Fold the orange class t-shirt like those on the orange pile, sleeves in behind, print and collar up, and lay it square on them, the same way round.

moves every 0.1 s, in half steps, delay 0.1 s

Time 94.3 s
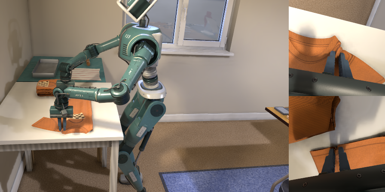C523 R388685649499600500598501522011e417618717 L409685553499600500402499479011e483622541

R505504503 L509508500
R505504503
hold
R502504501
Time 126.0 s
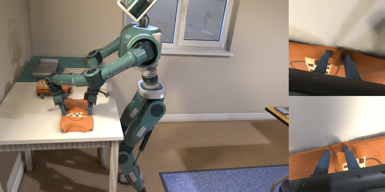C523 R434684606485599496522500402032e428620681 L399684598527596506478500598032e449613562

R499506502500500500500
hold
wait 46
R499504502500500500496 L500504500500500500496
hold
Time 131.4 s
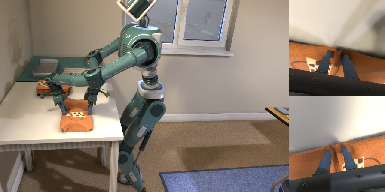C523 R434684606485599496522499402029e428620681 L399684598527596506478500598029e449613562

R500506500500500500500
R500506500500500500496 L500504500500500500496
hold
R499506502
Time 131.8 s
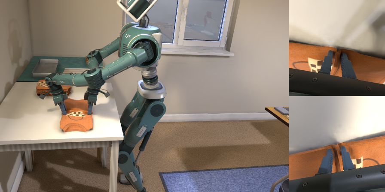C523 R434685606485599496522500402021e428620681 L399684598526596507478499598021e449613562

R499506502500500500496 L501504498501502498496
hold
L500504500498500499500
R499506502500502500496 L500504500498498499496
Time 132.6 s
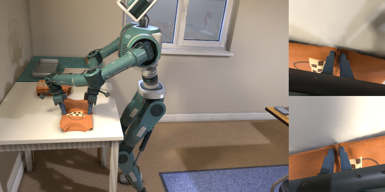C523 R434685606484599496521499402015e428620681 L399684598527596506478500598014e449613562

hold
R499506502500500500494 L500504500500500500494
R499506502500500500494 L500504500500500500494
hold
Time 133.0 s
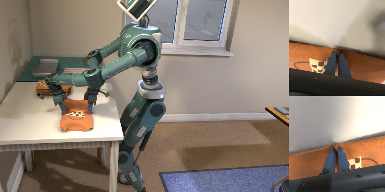C523 R434684606485599496522499402007e428620681 L399684598527596507478499598006e449613562

hold
hold
L500506500500500500490
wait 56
R499498502 L501498498
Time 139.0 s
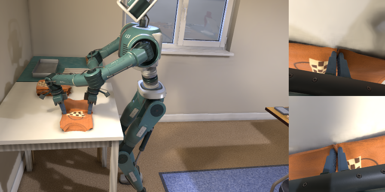C523 R434684606485599496522499402007e428620681 L399684598527596506478500598005e449613562

R499490502 L501490498
R499484502 L500482500
R500478500 L500476500
R500476500 L500474500
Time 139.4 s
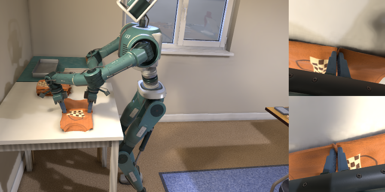C523 R434681606485599496521499402006e427619681 L399680598527596506478500598005e449611561

R500474500 L500474500
R500472500 L500472500
R500470500 L500470500
R500468500 L500468500
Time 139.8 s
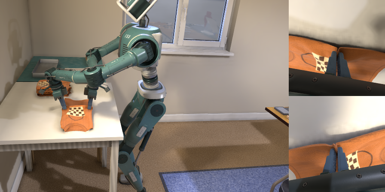C523 R434676606485599496521499402006e426617681 L399675598527596507478499598005e449610560

R500468500 L500468500
R500466500502500501500 L500466500e497478494
R501464498 L498464499
R503464499 L501464498
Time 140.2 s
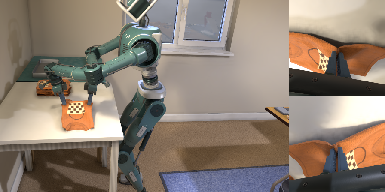C523 R434668606485599497522500402006e424614681 L399667598527596507478499598005e449606558

R502466501 L500464500
R500462500 L500464500
R500462500 L500462500
R500462500 L500462500
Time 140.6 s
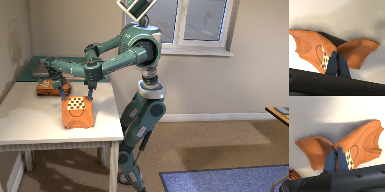C523 R434660606485599497521500402006e423610680 L399660598527596507478499598005e448602557

R500462500 L500462500
R500462500 L498462499
R500462500e491466495 L498460499
R500462500e488454498 L500462500
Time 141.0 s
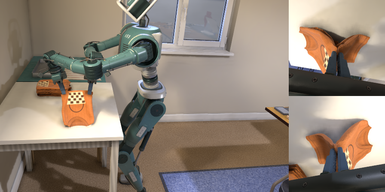C523 R434651606485599497522500402006e421604680 L399650598527596507478499598005e448598556

R500460500e491464500 L500462500
R503462499e494466499 L500464500
R501462498e494460499 L500462500498502499500
R500464500e494460499 L500464500e496468500
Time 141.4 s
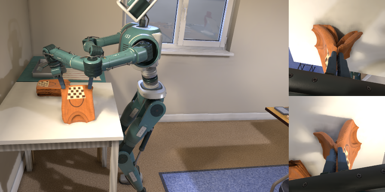C523 R434642606485599497522500402006e420595679 L399641598527596506479500598005e447595556

R500466500e496460500 L500466500500500500500e497464496
R500466500e496458500 L501466498e499472497
R500466500e497466501 L501466498e498472499
R500468500e499476502 L500468500e498466499
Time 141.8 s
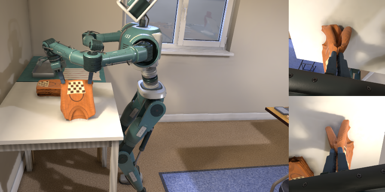C523 R434635606485599497521500402006e419587679 L399634598527596506479500598005e447588555

R500470500e500470500 L498470499e498472499
R500472500e500466504 L498472499e497478501
R500472500e499470502 L500474500e501480503
R500474500e499478502 L500474500e501476503
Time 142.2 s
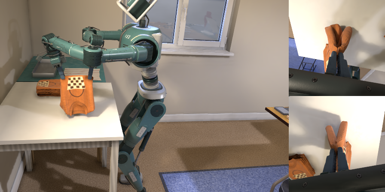C523 R434629606484599497522500402006e419582679 L399628598527596506479499598005e447583555

R500476500 L500476500e499478502
R500480500 L500480500e499486502
R500484500 L500484500e499488502
R502490501 L500490500
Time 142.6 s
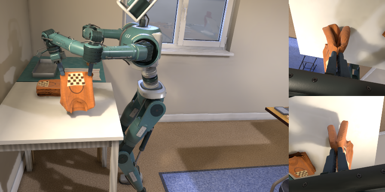C523 R434624606485599497522500402006e419578679 L399623598527596507479499598005e447579555

hold
hold
hold
hold
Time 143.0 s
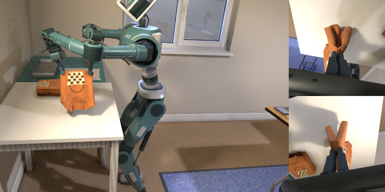C523 R434623606485599497522500402006e419577679 L399622598527596507479499598005e447578556

hold
hold
hold
hold
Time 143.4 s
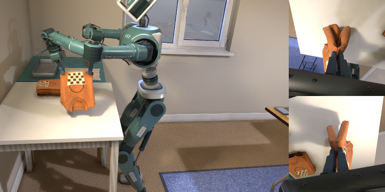C523 R434623606485599497522500402006e419577679 L399622598527596507479499598005e447578556

hold
hold
hold
hold
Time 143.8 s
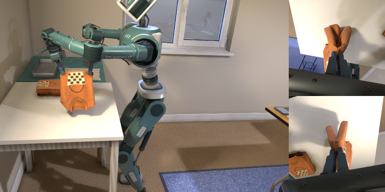C523 R434623606485599497522500402006e419577679 L399622598527596507479499598005e447578556

hold
hold
hold
R499500506500498500500 L500500504500498500500
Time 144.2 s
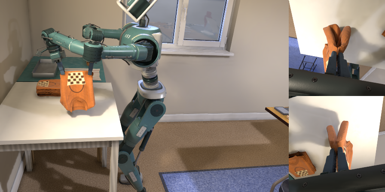C523 R434623606485599497522500402006e419577679 L399622598527596507479499598005e447578556

R500500513500494500500 L500500509500494500500
R499498520500492500500 L501498512500492500500
R500498522500490500500 L503498513500490500500
R499498524500490500500 L503498513500490500500
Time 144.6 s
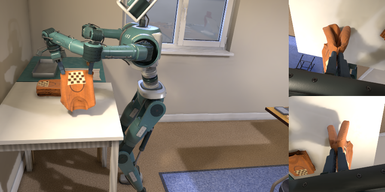C523 R434623610485599496527500404006e417577682 L399622600526596508473499596005e447578556

R500498527500488500500 L504498513500490500500
R498498530501488498500 L503498515500488500500
R497498532501488498500 L502498517500486500500
R497498532500486500500 L502498517500486500500
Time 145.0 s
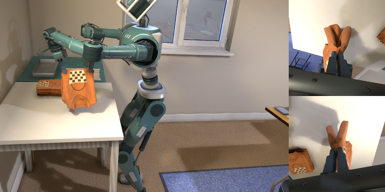C523 R433623616485599495534500406006e415578687 L400622603526596510466500594005e447578556

R498498535500484500500 L504498518500486500500
R498498539500484500500 L505498521500484500500
R497498541500484500500 L505496521501484498500
R495498540503484499500 L506496523501482498500
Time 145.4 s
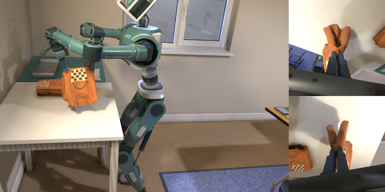C523 R433622624486599492545500411006e412578695 L400622607525596513455500590005e446578556

R494498542503484499500 L506498523500482500500
R493498544500482500500 L506498523500482500500
R493498544500480500500 L505498525500482500500
R492498546500480500500 L506498528500480500500
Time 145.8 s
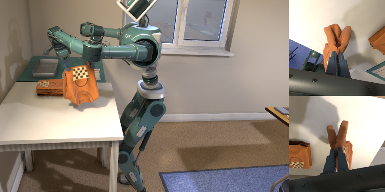C523 R431622633487599491556500417006e410579705 L401621612523596516444500583005e446578557

R491498547500482500500 L506498528500480500500e498492504
R491498547500480500500 L506496528500480500500
R489498548503480499500 L506496528500480500500
R489498548503480499500 L508498529500480500500
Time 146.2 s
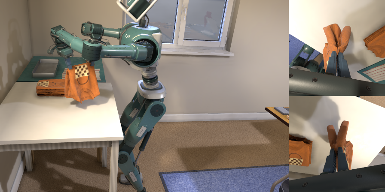C523 R429621643489599489568500427006e409580716 L403620619520596519432500573005e446577557

R487498547500478500500 L507498531500478500500
R486498549500478500500 L507498531500478500500
R486498549500480500500 L507498531500478500500
R484498548500480500500 L507498531500478500500
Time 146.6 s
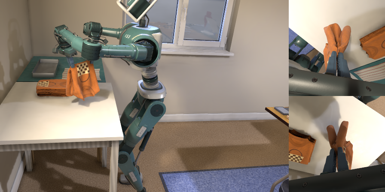C523 R426621654490599488579500439006e410582729 L404620625517596522421500562005e445577558

R482498547500478500500 L506498532500478500500
R482498547500478500500 L505498534500480500500
R482500547502480501500 L505500534501480498500e494488511
R481500546502480501500 L506500532501478498500e494486512
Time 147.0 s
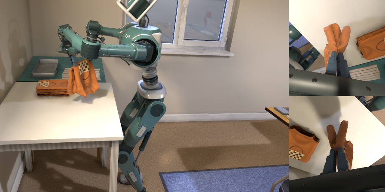C523 R423621664492599486588500452006e413584742 L405620633513596525412500548005e444576560

R482498544501478498500 L506498532500478500500e494492511
R482498544501478498500 L505498534500480500500
R482498544500480500500 L505498534500480500500
R482498543500480500500 L505498534500480500500
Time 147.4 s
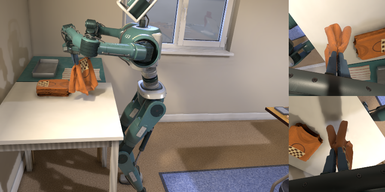C523 R418620675495599485595500468006e419586756 L406619641509596527405500532004e442574564

R481500542500480500500 L507500535500480500500
R479500541500480500500 L507500535500480500500
R482500540500480500500 L505498534500480500500
R482498538500482500500 L505498534500480500500
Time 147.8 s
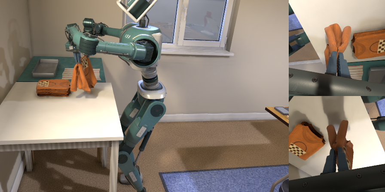C523 R414620684498599484599500483006e425587764 L407619649505596528401500517004e440572568

R483498536500482500500 L506500532500482500500
R482500536502482501500 L506500532500482500500
R483500534502482501500 L504498531500482500500
R483500532500482500500 L504498531500484500500
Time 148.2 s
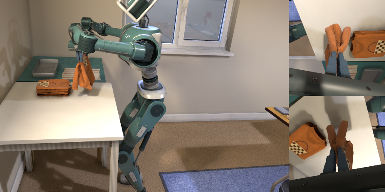C523 R410620691499599485600500495006e428588769 L409619655502596528400500505004e438571571

R484498530500484500500 L504500531500484500500
R484498530500486500500 L505500530500484500500e493486521
R485500528500486500500 L504500527500486500500e495482522
R486500527500486500500 L502500526500486500500e494490520
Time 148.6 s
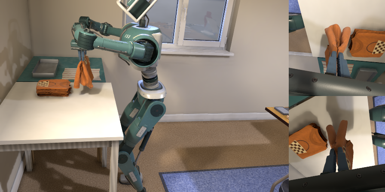C523 R407620698501599485600500507006e432588773 L409619662498596528400500493004e436569576

R487500525500486500500 L502500526500486500500
R488500523499488502500 L503498524500488500500
R489500521500490500500 L504500522500488500500
R490500520500490500500 L503500520500490500500
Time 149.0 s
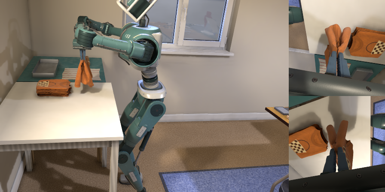C523 R404620703503599484599500517006e435588775 L410619668496596527401500484004e435567581

R490500515500490500500 L502500519500492500500
R491500513502492501500 L501498516500492500500
R494500512502494501500 L503500513500492500500
R496500507500496500500 L501500507
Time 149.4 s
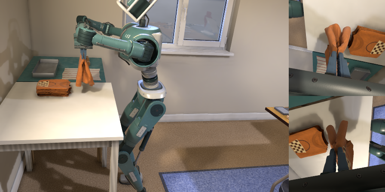C523 R402620707504599485597500523006e437588777 L410619672493596527403500477004e434566585

hold
hold
hold
hold
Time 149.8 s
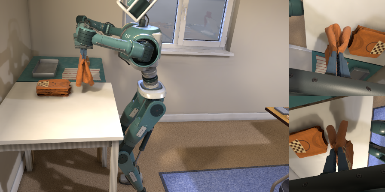C523 R401620707504599485597500524006e437588777 L410619672493596527403500476004e434566585

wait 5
R497504501 L498504499
R496510500 L496510498
R494514499 L494514499
R493516501 L491516500
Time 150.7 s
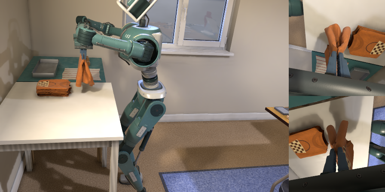C523 R401621707504599485597500524006e437588777 L410620672493596527403500476004e434567585

R491516500 L491518500
R491516500 L491518500
R489518499 L489516499
R488518498 L488516498
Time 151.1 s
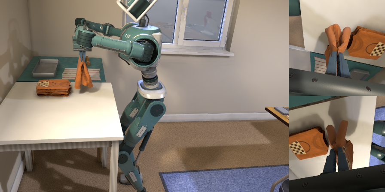C523 R399625707504599485597500524006e436589776 L408624672493596527403500476004e433569586

R486514497 L486514497
R483510498 L483512498
R479508496 L479508496e499504502
R478508495 L478506495e500502500
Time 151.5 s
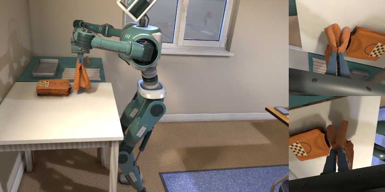C523 R396628706504599485597500524006e435591775 L405627671493596527403500476004e433571586

R475506496 L475506496e499504502
R473504495 L473506495e498508504
R471504496 L469504495e499504506
R467504494e485498485 L467502494
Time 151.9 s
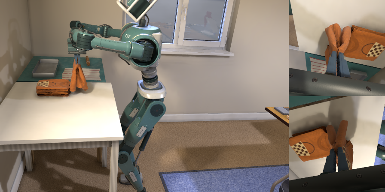C523 R390630705504599485597500524006e431592771 L399628670494596527403500476004e432573587

R465502493 L467502494
R466502492 L467506494
R467506494 L465506493
R467506494 L465506493
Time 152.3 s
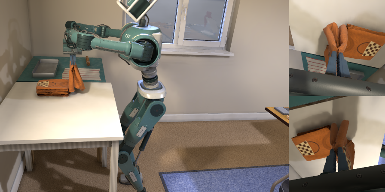C523 R384630704504599485597499524006e428591768 L392629669494596527403500476004e432574589

R466506492499500502500 L466506492
R466506492 L468506492
R468508492499500502500 L467506494501500503500
R465508493500500504500 L465508493
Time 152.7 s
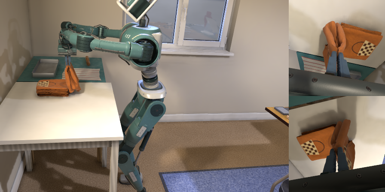C523 R376632702504599485597500524006e425592764 L385631667494596527403500476004e431576591

R466508492 L466508492499500502500
R469508491 L468508492498500504500
R468508492498502504500 L468510492
R470510493 L468510492500500504500
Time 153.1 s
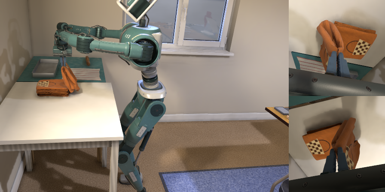C523 R369634700502599484597502524006e422592759 L377632665492596527403498477004e430578594

R470512493500500504500 L470512493500500504500
R471512492499498506500 L471512494499498506500
R472512492498500508500 L472514492498498508500
R474514493498500508500 L472514492498500508500
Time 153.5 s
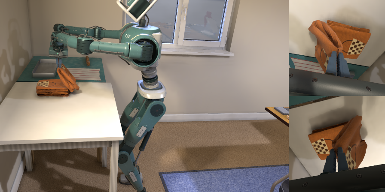C523 R362636699499599484597505524006e419593755 L371635664489596526403495477004e430580597

R474516493498500508500 L472516492498500508500
R474518493497500510500 L473516495498500508500e499504511
R476516494497500510500 L476516494498500508500e502502505
R476516494500500509500 L478516495498500508500e503504504
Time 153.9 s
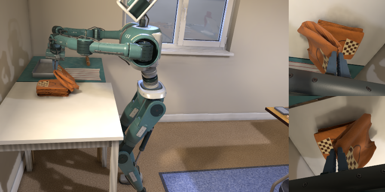C523 R356640697492598482596512523006e419595753 L364639662483595524403488477004e430582599

R478516495498500508500 L478516495500500509500
R480514494498500508500 L479516493498500508500
R481516497499500506500 L482516495498500508500
R482516495499500506500 L481516497499498506500
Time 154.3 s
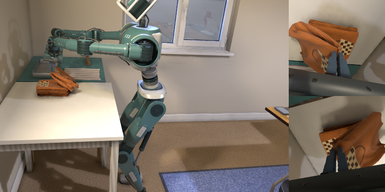C523 R352643696487597481596517523006e418596752 L360642661478595524404483477004e430584600

R482516495499500506500 L482516495499498506500
R485514494499500506500 L486514497499500506500
R487514495499500506500 L487514495
R488514496 L487514495500500504500
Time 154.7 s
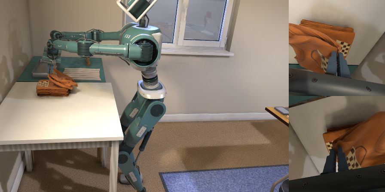C523 R348647695483596480595522523006e418598750 L356645660473594522405478477004e430586601

R489514499498500504500 L488512498499500506500
R489510499 L489510499
R491508500500502504500 L492510498498500504500
R493508496 L494508499
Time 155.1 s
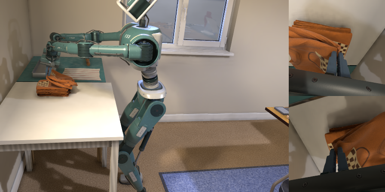C523 R346650694481596479594524523006e417599749 L354648659471593522406476477004e430588603

R496506498499500502500 L496504498
hold
hold
hold
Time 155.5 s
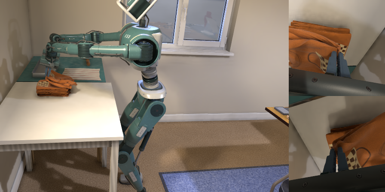C523 R345651694479595479594526522006e417600749 L353649659470593521406474478004e430588603

hold
R498500499499500502500 L496502498499500502500
R496500498500502504500 L495502497500502504500
R496502498500504504500 L492504498500504504500
R495504497500504504500 L490504497500504504500
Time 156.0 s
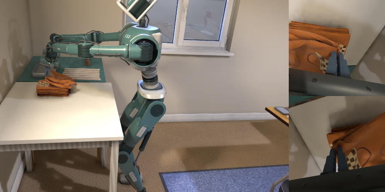C523 R344651694477595479594527521006e417600749 L352650659468592521406473479004e430589603

R495506497499504506500 L490504497499504506500
R495506497499504506500 L488506496499504506500
R493506496497504505500 L487506495499504506500
R493508496499504506500 L488506496499504506500
